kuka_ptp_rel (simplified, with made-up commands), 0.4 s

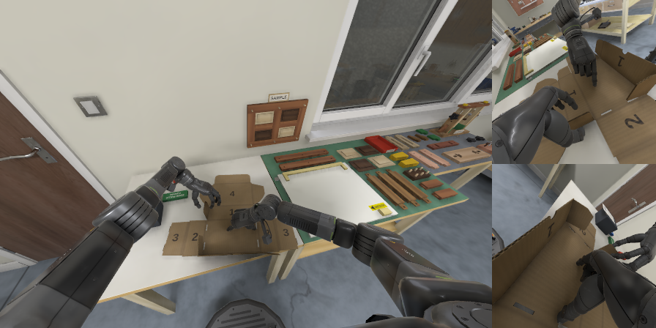R joints 37 31 -67 90 62 -46 -41, 413 -44 13, 16 -1 -99, 12 99 1, 70, tips 12 -12 123, 14 103 124, 6 44 73, -10 41 65, -21 39 58. L joints 65 4 -60 13 95 -85 -91, 522 105 67, -24 2 -97, 11 99 0, 55, tips 15 -20 124, 21 -74 125, 4 -106 125, -12 -92 120, -24 -77 105. Torso joints 389. Base. Camera 73 -14 708, 73 -11 -67, -15 -99 0

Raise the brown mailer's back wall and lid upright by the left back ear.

R: GRIP(66.6)
L: PTP_REL {A1 -5.25, A2 8.31, A3 0.31, A4 19.62, A5 -1.39, A6 5.82, A7 6.44}
L: GRIP(54.8)
L: SET_ring({ring_x -0.1, ring_y -7.2, ring_z 1.2})
L: SET_little({little_x -0.2, little_y -5.2, little_z 1.5})
